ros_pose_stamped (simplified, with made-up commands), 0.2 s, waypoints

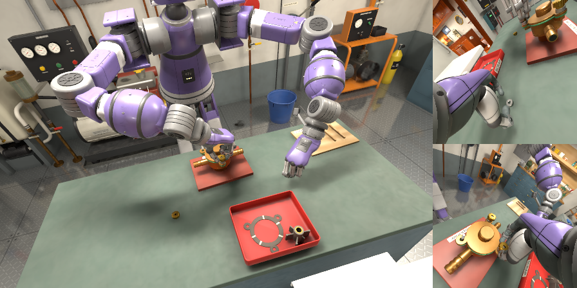R 463 5 114, -1 0 -100, -26 97 0, 15, tips 14 31 124, 24 61 125, 6 62 126, -10 43 56. L 537 225 21, 0 0 -100, -49 87 0, 15, tips 17 -25 107, 17 -68 107, 7 -43 75, -10 -40 66. Base. Camera 952 -94 607, -74 14 -66, 28 95 -12
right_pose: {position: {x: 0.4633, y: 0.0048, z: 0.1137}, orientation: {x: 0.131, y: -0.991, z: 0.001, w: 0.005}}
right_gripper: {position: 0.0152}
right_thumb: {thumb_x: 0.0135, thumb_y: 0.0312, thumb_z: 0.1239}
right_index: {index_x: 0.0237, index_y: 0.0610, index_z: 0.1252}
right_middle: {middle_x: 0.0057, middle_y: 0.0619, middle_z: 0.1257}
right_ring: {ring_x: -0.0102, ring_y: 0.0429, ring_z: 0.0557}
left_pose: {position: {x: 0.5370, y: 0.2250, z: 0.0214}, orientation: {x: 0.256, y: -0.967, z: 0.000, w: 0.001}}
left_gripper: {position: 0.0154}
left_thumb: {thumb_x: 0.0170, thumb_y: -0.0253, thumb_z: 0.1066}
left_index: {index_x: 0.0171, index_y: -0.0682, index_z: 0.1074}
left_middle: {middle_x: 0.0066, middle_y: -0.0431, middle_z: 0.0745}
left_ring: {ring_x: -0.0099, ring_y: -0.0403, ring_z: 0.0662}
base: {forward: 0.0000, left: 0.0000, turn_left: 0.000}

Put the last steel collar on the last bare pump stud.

right_pose: {position: {x: 0.4629, y: 0.0057, z: 0.1154}, orientation: {x: 0.132, y: -0.991, z: 0.000, w: 0.001}}
right_gripper: {position: 0.0005}
right_thumb: {thumb_x: 0.0185, thumb_y: 0.0532, thumb_z: 0.1169}
right_index: {index_x: 0.0224, index_y: 0.0510, index_z: 0.1216}
right_middle: {middle_x: 0.0057, middle_y: 0.0528, middle_z: 0.1220}
right_ring: {ring_x: -0.0101, ring_y: 0.0421, ring_z: 0.0564}
left_pose: {position: {x: 0.5369, y: 0.2255, z: 0.0217}, orientation: {x: 0.256, y: -0.967, z: 0.000, w: 0.001}}
left_gripper: {position: 0.0159}
left_thumb: {thumb_x: 0.0170, thumb_y: -0.0245, thumb_z: 0.1064}
left_index: {index_x: 0.0167, index_y: -0.0682, index_z: 0.1073}
left_middle: {middle_x: 0.0066, middle_y: -0.0431, middle_z: 0.0746}
left_ring: {ring_x: -0.0099, ring_y: -0.0402, ring_z: 0.0663}
base: {forward: 0.0000, left: 0.0001, turn_left: 0.000}
